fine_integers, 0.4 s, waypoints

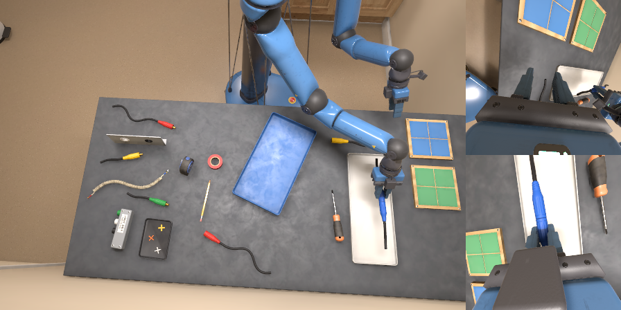R 749 -174 104, 44 -26 -86, -65 -75 -11, 20. L 554 101 138, 51 -12 -85, 65 -59 47, 40. Base. Camera 558 -733 1297, -23 19 -95, 65 76 -1
74882,-17367,10359,27485,-10774,8071,2008,55393,10143,13828,24657,11856,5974,3994,0,0,0

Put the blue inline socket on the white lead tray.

75444,-17984,7586,26951,-11553,8276,9,55379,10166,13828,24655,11857,5959,3994,19,12,0
